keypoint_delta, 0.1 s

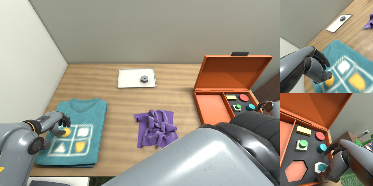R 629 600 286, 1 100 -7, 54 5 84, 39, tips 17 7 124, 27 81 125, 6 43 69, -13 42 60. L -328 528 190, 0 100 -2, -13 -2 -99, 14, tips 17 -31 124, 25 -62 125, 6 -62 125, -14 -63 121. Base. Camera 655, 0 81 58, 100 0 0

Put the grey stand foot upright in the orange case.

R479479505499500491503500512t500495500i501508500m500501505r500499505 L500500500500500504499500495t500500500i500500500m500501500r500500500 B500500500
